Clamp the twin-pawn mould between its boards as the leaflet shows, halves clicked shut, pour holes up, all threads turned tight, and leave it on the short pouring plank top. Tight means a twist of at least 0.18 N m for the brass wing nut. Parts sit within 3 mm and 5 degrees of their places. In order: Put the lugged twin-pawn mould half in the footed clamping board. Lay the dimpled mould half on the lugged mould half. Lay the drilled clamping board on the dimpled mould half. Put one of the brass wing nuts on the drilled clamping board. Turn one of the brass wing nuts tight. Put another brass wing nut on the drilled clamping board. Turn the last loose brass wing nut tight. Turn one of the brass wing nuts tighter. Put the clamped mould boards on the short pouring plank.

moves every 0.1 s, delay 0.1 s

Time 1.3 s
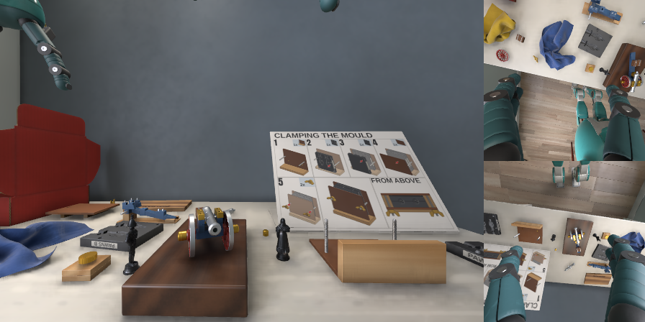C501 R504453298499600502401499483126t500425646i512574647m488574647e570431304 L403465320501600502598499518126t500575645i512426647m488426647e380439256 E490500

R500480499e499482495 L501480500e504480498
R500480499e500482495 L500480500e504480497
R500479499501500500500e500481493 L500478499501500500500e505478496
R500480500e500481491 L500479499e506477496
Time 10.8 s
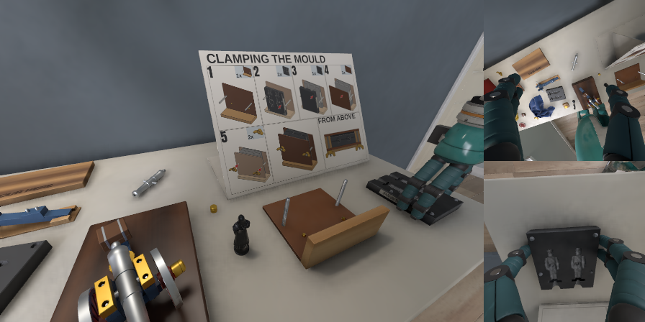C531 R588558314499600500408500461100t500440646i512557647m488557647e620475251 L430466340501600500600499491126t500575645i512426647m488426647e399438280 E505530

Rt500503500
Rt500503500
Rt500503500
Rt500507501i500494501m500494501
Rt500517500i500486501m500486501
R500498500t500525499i500479501m500479501
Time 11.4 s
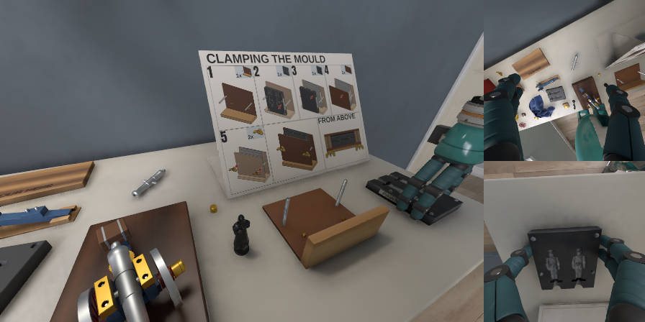C531 R588558314499600500408500461097t500445646i512558647m488558647e620475251 L430466340501600500600499491126t500575645i512426647m488426647e399438280 E505530

R499488500
R496476499t500525498i500480500m500480500
R485467497
R473465494t500524498i500481500m500481500
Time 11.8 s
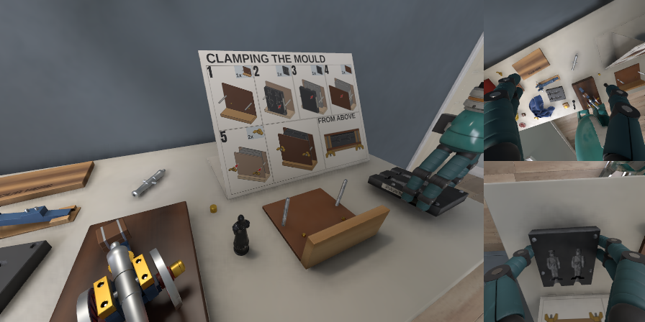C531 R587551314499600500408500461089t500448646i512554647m488554648e621473251 L430466340501600500600499491126t500575645i512426647m488426647e399438280 E505530

R460474492
R452486489
R449493488e484499518
R448494489500500500500e481499521
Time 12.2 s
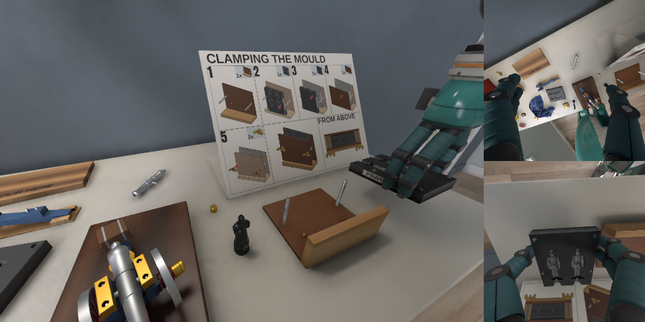C531 R569542310499600500408500461088t500448646i512554647m488554648e618470254 L430467340501600500600499491126t500575645i512426647m488426647e399438280 E505530

R447494489e478501523
R448495488
R451493489
R456494491
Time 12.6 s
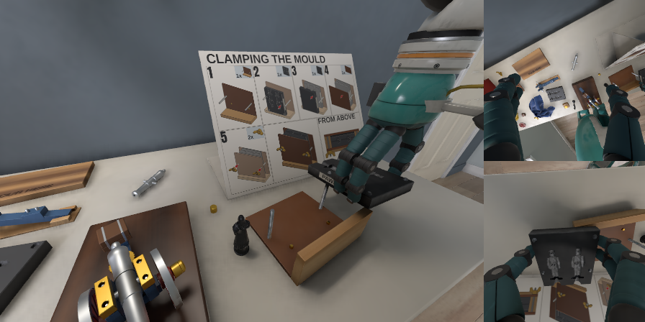C531 R546540305500600501408500462088t500448646i512554647m488554648e609470264 L430467340501600500600499491126t500575645i512426647m488426647e399438280 E505530

R465496492
R475497495
R487498497
hold
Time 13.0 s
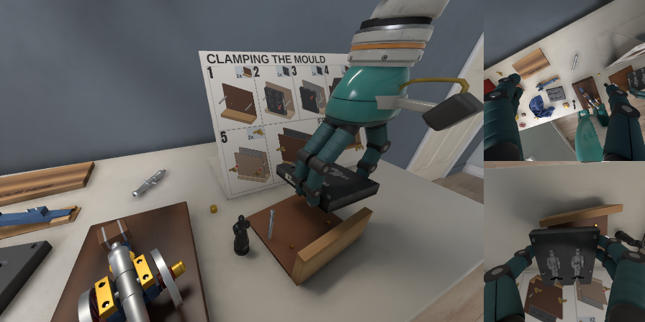C531 R532538303499600501408500462088t500448646i512554647m488554648e600471271 L430467340501600500600499491126t500575645i512426647m488426647e399438280 E505530

hold
R501499500500501500500
hold
hold
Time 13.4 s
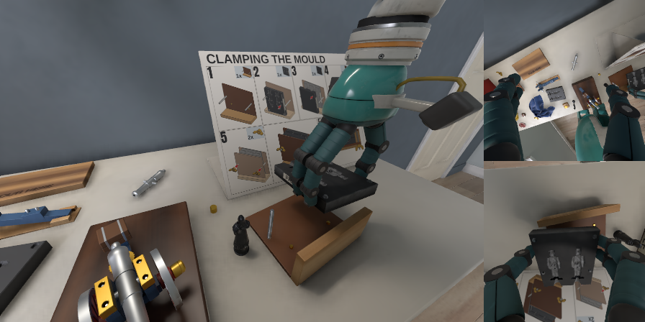C531 R532538302499600500407500462088t500448646i512554647m488554648e600471271 L430467340501600500600499491126t500575645i512426647m488426647e399438280 E505530

R493502496503495502500
R487505493505491503500
R486509491505490503500
R488514493504492503500
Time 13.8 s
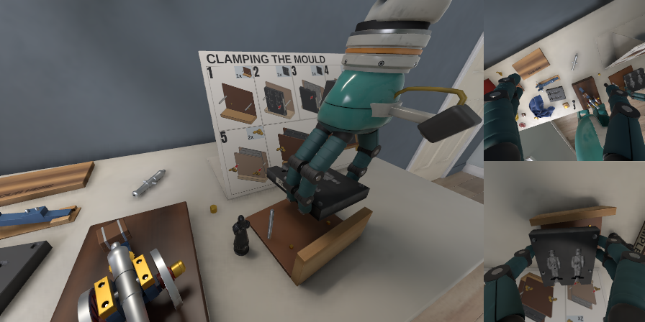C531 R529540301497600505411499455088t500448646i512554647m488554648e600472271 L430467340501600500600499491126t500575645i512426647m488426647e399438280 E505530

R493519496503495502500
R498521498
R500520499
R500518500
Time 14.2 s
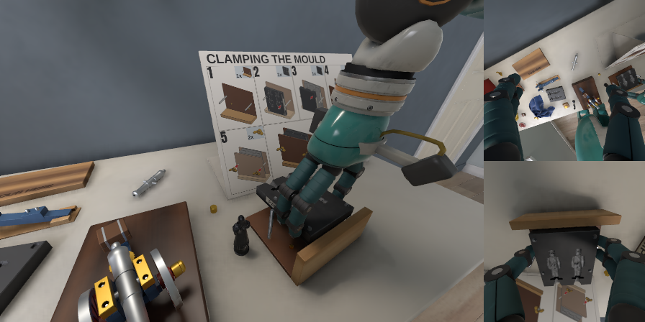C531 R526548299494600508414499449088t500448646i512554647m488554648e599477271 L430467340501600500600499491126t500575645i512426647m488426647e399438280 E505530

R500514499e499505500
R501510499e499502500
R501504500
R500501500
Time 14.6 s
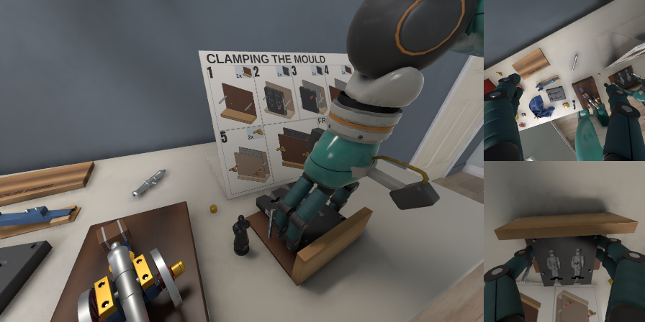C531 R526554299494600508414499449088t500448646i512554647m488554648e599480271 L430466340501600500600499491126t500575645i512426647m488426647e399438280 E505530

hold
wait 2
R500500499
R500500498
R500501497
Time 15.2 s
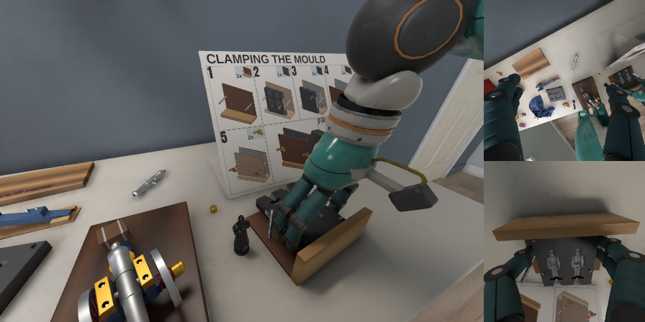C531 R526554299494600508414499449088t500448646i512554647m488554648e598481271 L430467340501600500600499491126t500575645i512426647m488426647e399438280 E505530

R500502499
R500503500
R500503500
R500503499
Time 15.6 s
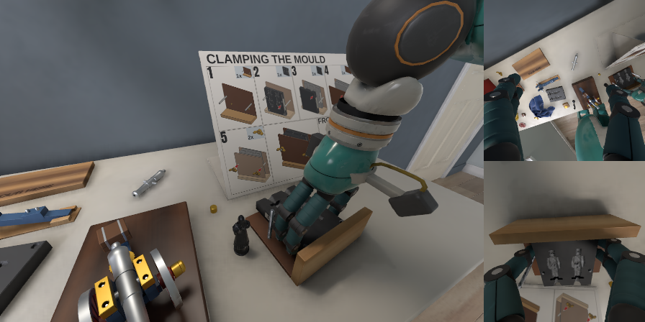C531 R526555298494600508414499449088t500448646i512554647m488554648e599481271 L430467340501600500600499491126t500575645i512426647m488426647e399438280 E505530

R500503499
R500499500
hold
hold
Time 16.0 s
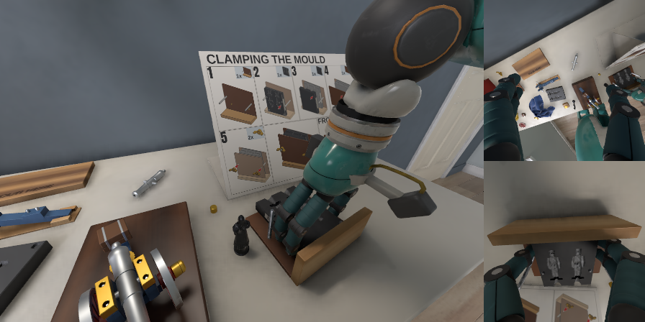C531 R526555298494600508414499449088t500448646i512554647m488554648e598482271 L430467340501600500600499491126t500575645i512426647m488426647e399438280 E505530

hold
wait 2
Rt500517499i500487500m500488500
R501499499t500505500i500496500m500496500
Rt500499500i500501500m500501500
